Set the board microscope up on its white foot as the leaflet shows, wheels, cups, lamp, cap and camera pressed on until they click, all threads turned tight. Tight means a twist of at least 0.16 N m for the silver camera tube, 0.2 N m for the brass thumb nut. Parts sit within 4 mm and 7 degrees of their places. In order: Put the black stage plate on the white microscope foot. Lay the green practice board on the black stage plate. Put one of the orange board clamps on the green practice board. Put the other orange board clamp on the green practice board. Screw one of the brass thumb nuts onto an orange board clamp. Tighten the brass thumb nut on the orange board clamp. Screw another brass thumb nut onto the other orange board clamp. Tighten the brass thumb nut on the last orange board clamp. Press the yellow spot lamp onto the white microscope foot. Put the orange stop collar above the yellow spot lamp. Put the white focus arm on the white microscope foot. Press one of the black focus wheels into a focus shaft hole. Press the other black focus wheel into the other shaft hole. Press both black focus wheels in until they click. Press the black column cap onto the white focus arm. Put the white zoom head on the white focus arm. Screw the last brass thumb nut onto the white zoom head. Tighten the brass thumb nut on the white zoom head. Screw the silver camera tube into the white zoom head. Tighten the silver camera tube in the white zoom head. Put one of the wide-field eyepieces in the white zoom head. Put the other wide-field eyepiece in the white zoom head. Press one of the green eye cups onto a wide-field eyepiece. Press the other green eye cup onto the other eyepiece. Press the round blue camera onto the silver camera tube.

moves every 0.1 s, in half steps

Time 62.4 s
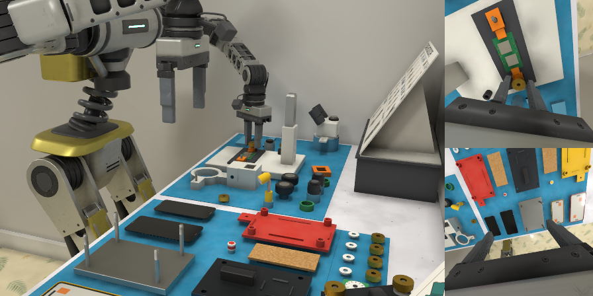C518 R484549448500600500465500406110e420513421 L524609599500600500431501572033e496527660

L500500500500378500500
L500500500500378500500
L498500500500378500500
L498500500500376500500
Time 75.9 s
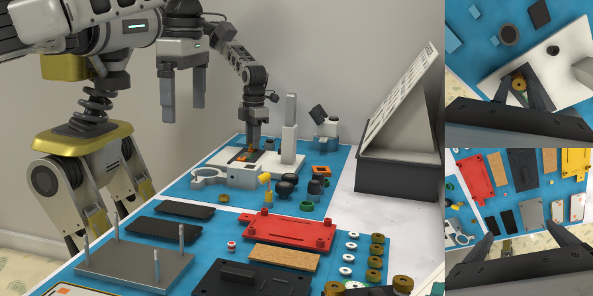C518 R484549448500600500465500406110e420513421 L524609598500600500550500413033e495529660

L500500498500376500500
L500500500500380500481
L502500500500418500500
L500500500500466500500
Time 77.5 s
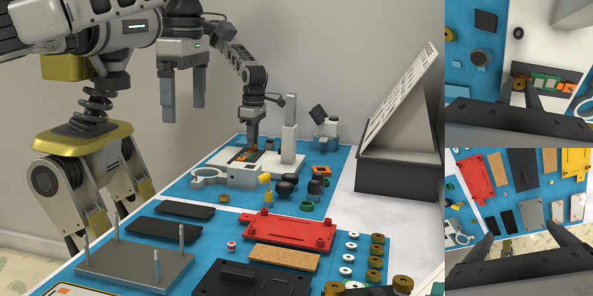C518 R484549448500600500465500406110e420513421 L524609599500600500450500413024e495528660

L500500500500622500500
L500500500500622500500
L500500498500622500500
L500500498500624500500
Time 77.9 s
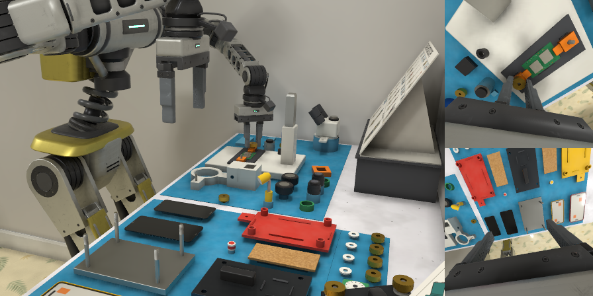C518 R484549448500600500465500406110e420513421 L524609599500600500401500484024e495528660

L500500498500624500500
L500500498500622500500e504494499
L498500498500622500500
L498500498500624500500
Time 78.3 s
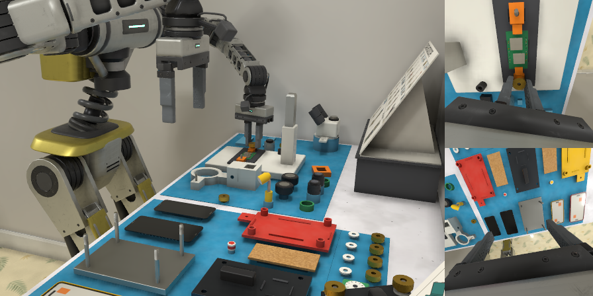C518 R484549448500600500465500406110e420513421 L524609599500600500426500567024e496527659

L498500498500624500500
L498500498500622500500
L498500500500622500500
L498500500500624500500
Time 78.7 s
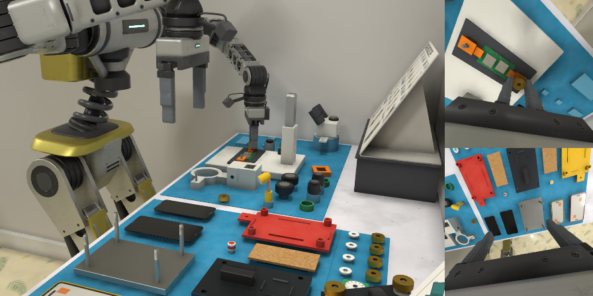C518 R484549448500600500465500406110e420513421 L524609599500600500494500600024e496527659

L500500500500626500500
L500500500500624500500e504492499
L500500500500586500500
L500500500500538500500
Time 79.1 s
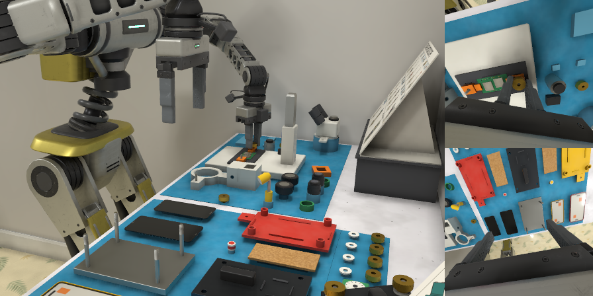C518 R484549448500600500465500406110e420513421 L524609598500600500574500567024e497526659

L500500500500510500500
hold
L500500500500502500510
hold
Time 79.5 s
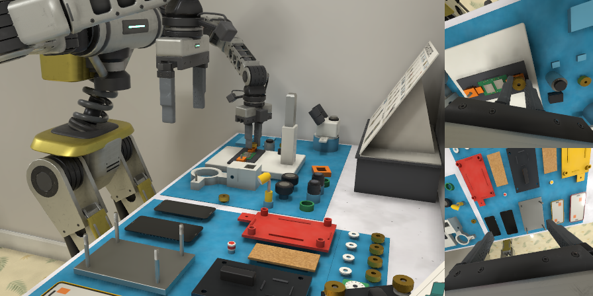C518 R484549448500600500465500406110e420513421 L524609598500600500577500564034e497526659

L500498500
L500482500
L500460498
L495436481500496500500
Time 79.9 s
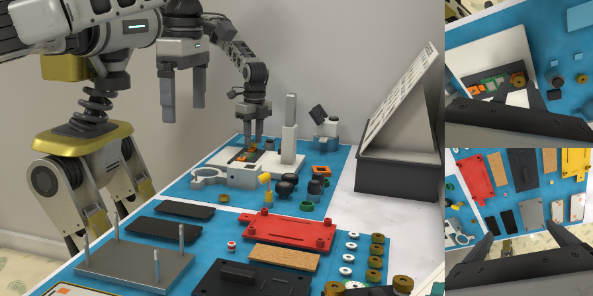C518 R484549448500600500465500406110e420513421 L524605598500600500577500564034e496525660

L488420458500492500500
L480418430500484500500
L475424409500474500500
L471432397500462500500
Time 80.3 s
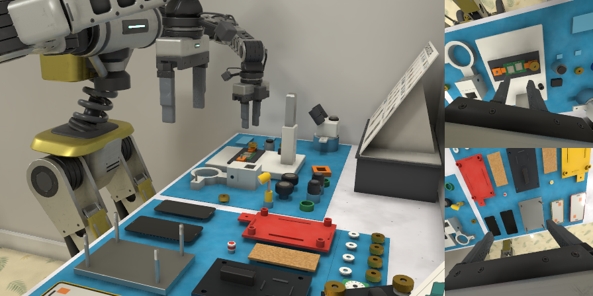C518 R484549448500600500465500406110e420513421 L520588585501600499569500573034e503525654

L470436390500456500500e580500409
L468440388500452500500
L469440386500450500500
L469442386500450502500
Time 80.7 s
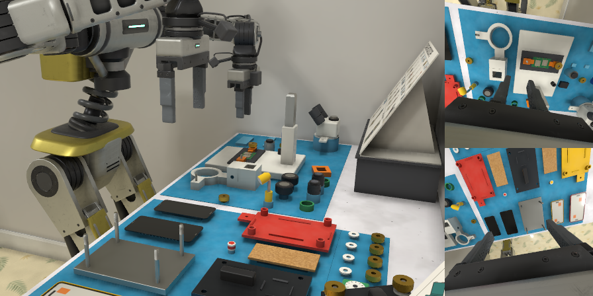C518 R484549448500600500465500406110e420513421 L514575561501600500541500591034e519525633

L469446386500452502500
L467456384500452500500
L467466382500452500500e522480366
L470496392498456500500e509492388
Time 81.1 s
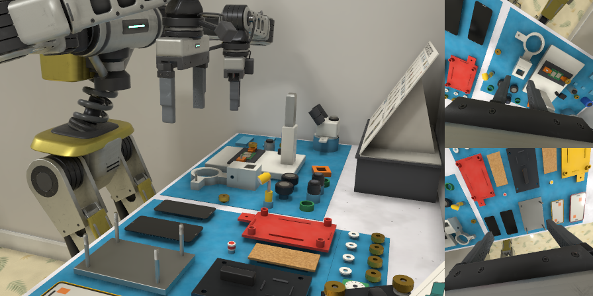C518 R484549448500600500465500406110e420513421 L507565537500600501507499600034e527521605

L473532409498460500500e498510407
L480572432498458500500
L485604449500456500500
L491622464500460500500
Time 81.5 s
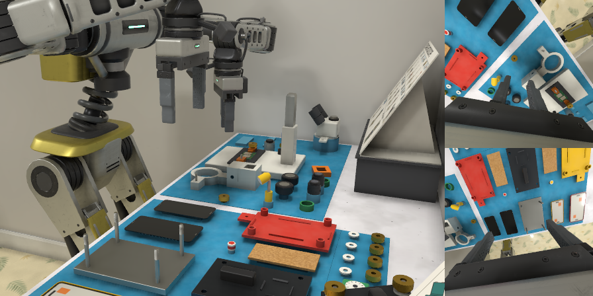C518 R484549448500600500465500406110e420513421 L503578521500600501476499597034e526527588

L493628477498466500500
L496624485498476500500
L497616491498488500500
L499590496498496500500
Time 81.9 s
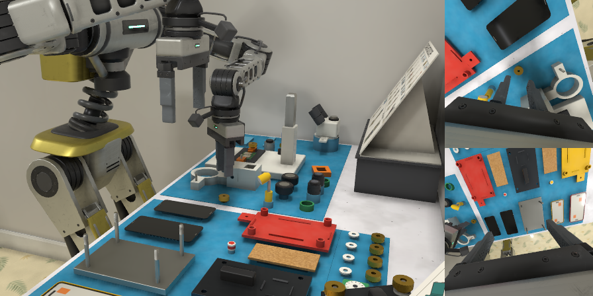C518 R484549448500600500465500406110e420513421 L502604517500600501459499591034e522541585

L498560500
L500530500
L500512500500500500500
hold
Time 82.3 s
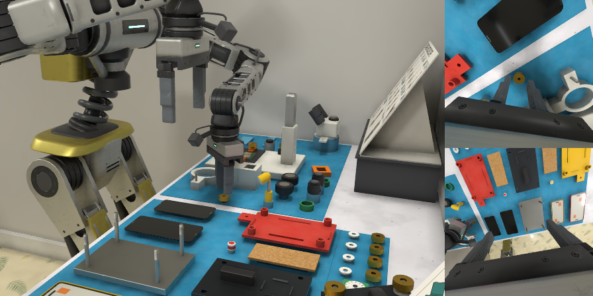C518 R484549448500600500465500406110e420513421 L502613517500600500458500591034e520545585

hold
L500508502
L502520502
L502526502
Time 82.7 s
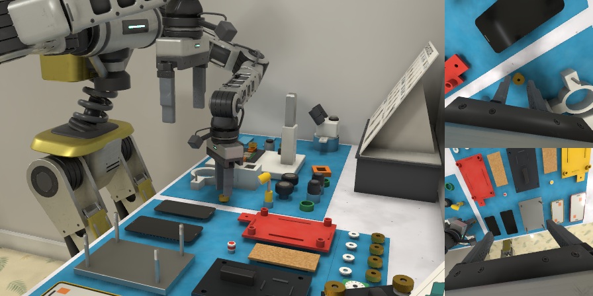C518 R484549448500600500465500406110e420513421 L502614517500600500458500591034e520546585

L500524500
L500518500
L500512500500500500485
L500504500
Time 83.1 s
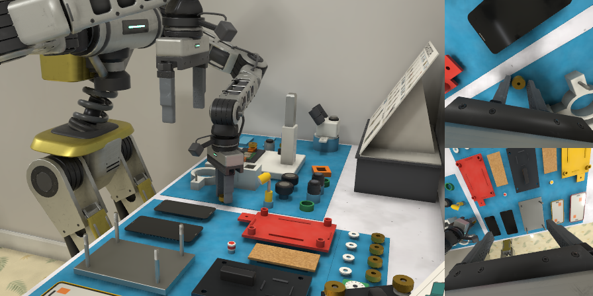C518 R484549448500600500465500406110e420513421 L502619517500600500458500591025e519548585

hold
hold
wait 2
L502478502500496500500
L503456509500488500500e513476510
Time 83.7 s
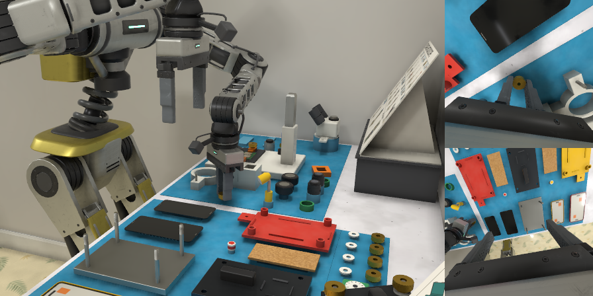C518 R484549448500600500465500406110e420513421 L502616517500600500456500590024e519548585

L505444521500462500500
L507444531500436500500
L510454540500418500500
L510466542500408500500
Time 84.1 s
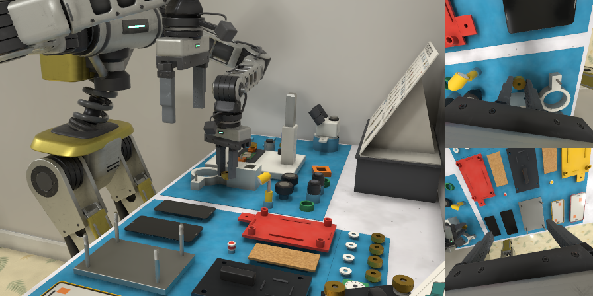C518 R484549448500600500465500406110e420513421 L504605524500600500419500559024e522544592

L510476544500404500500
L510478544502404500500
L509482546502404500500e497504546
L511484546500404500500e497502548
